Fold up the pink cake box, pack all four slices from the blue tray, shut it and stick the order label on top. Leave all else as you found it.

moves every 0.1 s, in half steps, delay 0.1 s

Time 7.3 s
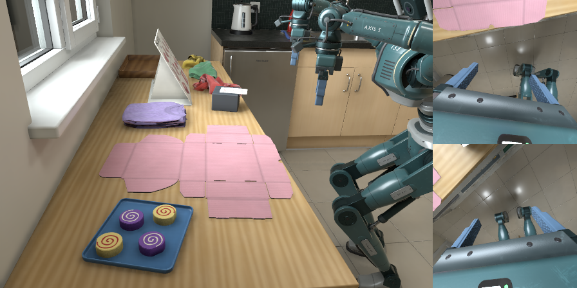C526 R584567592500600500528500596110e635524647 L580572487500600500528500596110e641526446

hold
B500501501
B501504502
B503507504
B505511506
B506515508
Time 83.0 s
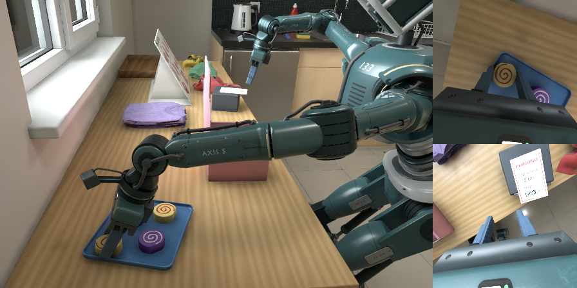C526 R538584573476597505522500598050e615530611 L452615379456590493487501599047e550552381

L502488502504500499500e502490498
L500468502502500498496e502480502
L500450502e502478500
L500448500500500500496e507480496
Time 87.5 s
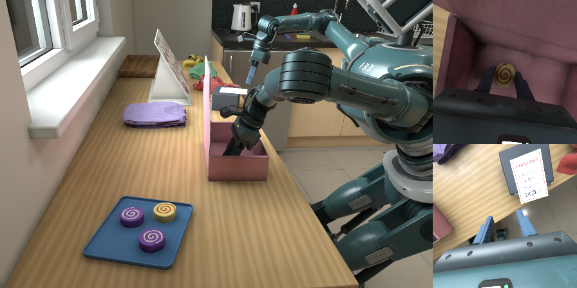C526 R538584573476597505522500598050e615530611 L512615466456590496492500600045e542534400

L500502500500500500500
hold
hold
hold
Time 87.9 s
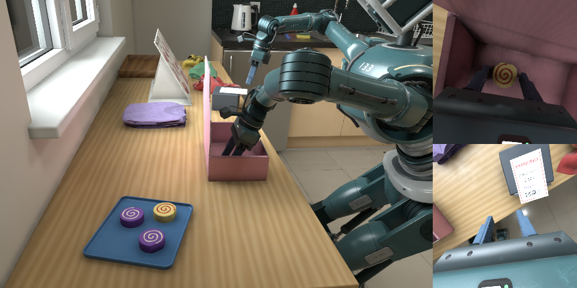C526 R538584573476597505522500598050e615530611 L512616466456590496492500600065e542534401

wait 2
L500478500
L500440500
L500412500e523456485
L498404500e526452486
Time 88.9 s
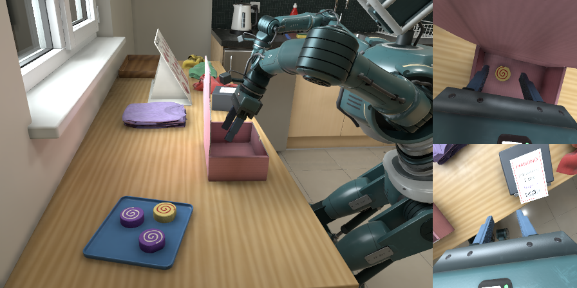C526 R538584573476597505522500598050e615530611 L510589463457590496492500600065e550524393

L461406445501498496500
L458398440501498496500e535482466
L458396440499498494500
L456396438499498494500
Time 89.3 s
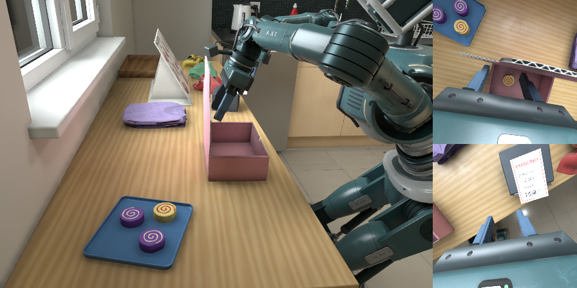C526 R538584573476597505522500598050e615530611 L502570452460592497490499600065e556522386

L456398438499500496500
L456398438501500496500e513478503
L458420438501498496500
L458460440499498496500
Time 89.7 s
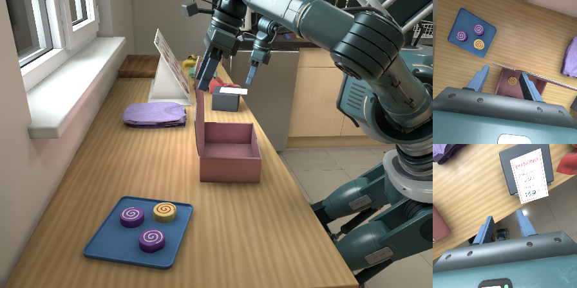C526 R538584573476597505522500598050e615530611 L493548438465593497490499599065e560518385

L456512438499498494500
L456562438499498494500
L456594438499498496500
L457604436499498496500e495542477
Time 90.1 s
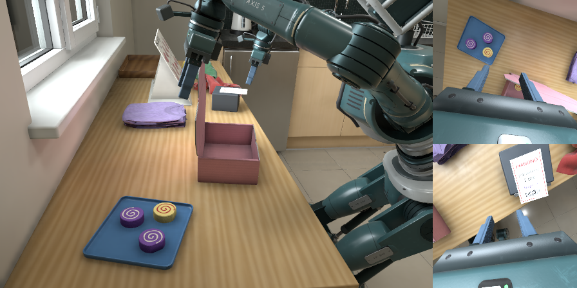C526 R538584573476597505522500598050e615530611 L484554425469595497489500599065e558521383

L457604436501498496500e494540481
L458604438501498496500e491544486
L460606439501498496500e486544493
L461606441501498496500e484542500
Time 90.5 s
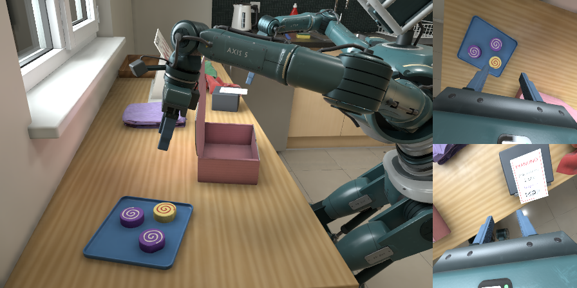C526 R538585573476597505522500598050e615530611 L474580409474596497487500599065e556533379

L467606450499498496500e482540504
L476610466e484540503
L486594483500500500500
L496568493
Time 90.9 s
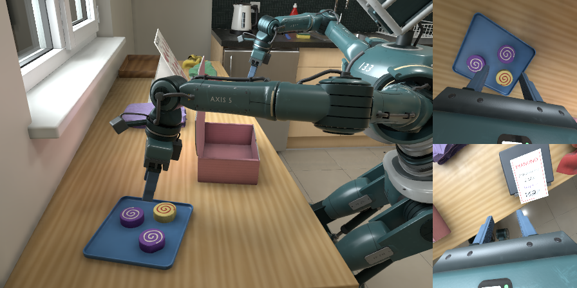C526 R538584573476597505522500598050e615530611 L468600402476597497487500599065e553540380

L500540498
L500514502
hold
hold
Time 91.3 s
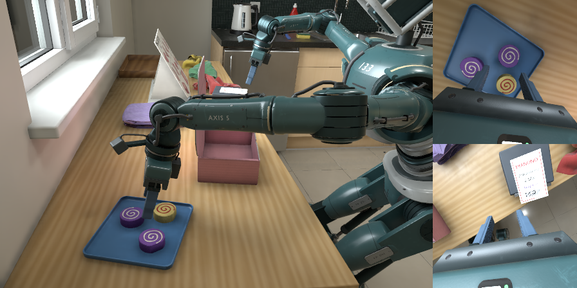C526 R538584573476597505522500598050e615530611 L468608401476597497487500599065e552544380

hold
L500500500
L500500500500498500500
L502500502500490500500
L507500503500480500500
L512500508500464498500
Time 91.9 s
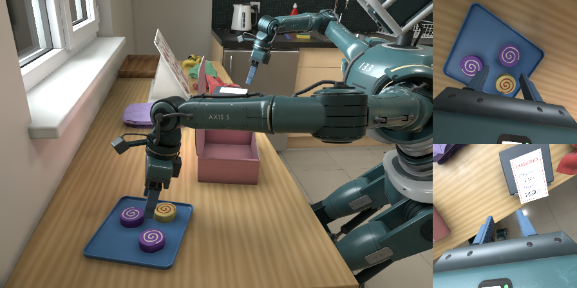C526 R538584573476597505522500598050e615530611 L468608401476597495482500598065e552544380

L517500511500448498500
L519500512500440500500e492484512
L521502512502436500500e491484514
L521500510502436498500e489488517
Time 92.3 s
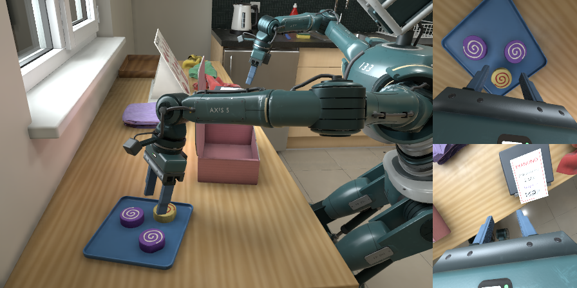C526 R538584573476597505522500598050e615530611 L472607403479597487445500584065e551542381

L519502510500442498500
L514500509500456500500
L510500506500472500500
L505500503500486500500
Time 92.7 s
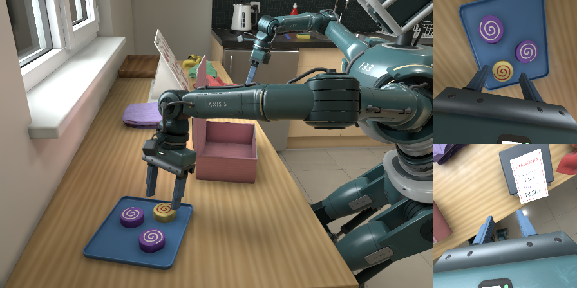C526 R538584573476597505522500598050e615530611 L476607406486597480417500555065e549540384

hold
hold
hold
L499510494
L498522492
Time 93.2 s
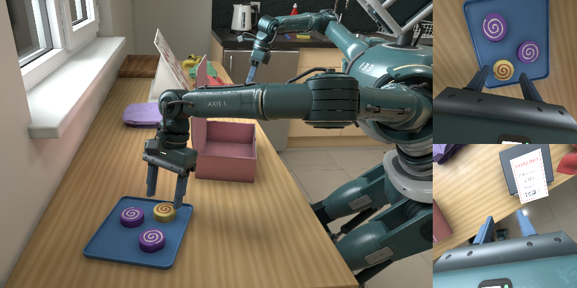C526 R538584573476597505522500598050e615530611 L476608406487597480416500554065e549540384

L498532492e495524497
L499536496e497524497
L502534498e498516498
L502526500e496512501
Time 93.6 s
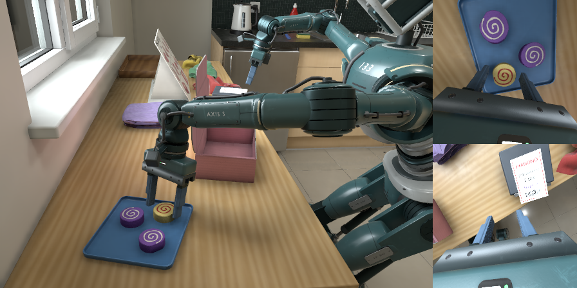C526 R538584573476597505522500598050e615530611 L475614404487597480416500554065e549544384

L500514500
hold
hold
L500504500500500500496
hold
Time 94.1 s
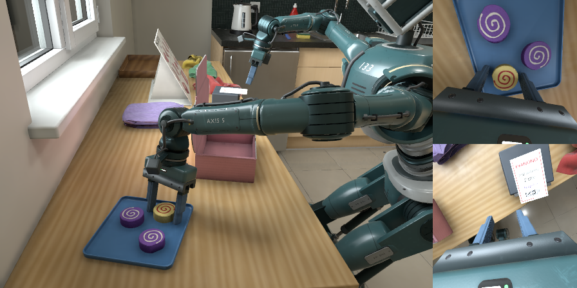C526 R538584573476597505522500598050e615530611 L476617404487597479416500554065e549545384

L498504500500500500496
hold
L500504502500500500496
hold
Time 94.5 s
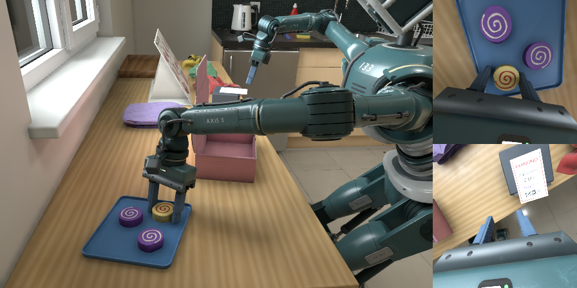C526 R538584573476597505522500598050e615530611 L476617404487597479416500554058e548545384

L500504502502500500496
hold
L498504500500500502496
hold
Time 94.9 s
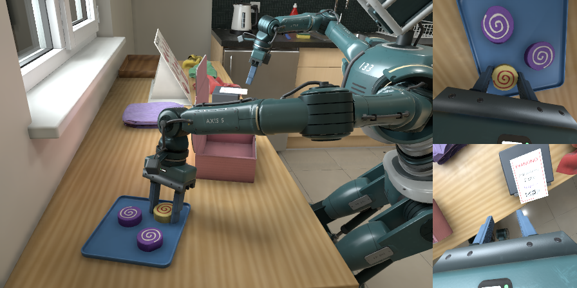C526 R538584573476597505522500598050e615530611 L476617404487597479416501554051e548545384

hold
L500504500502500500496
hold
L498504500500500500496
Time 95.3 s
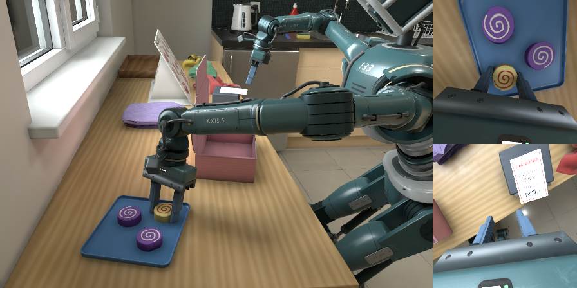C526 R538584573476597505522500598050e615530611 L476617404487597479416500554048e548545384

L498500500
L498480500500500502496
L500456500
L500442502500500500496
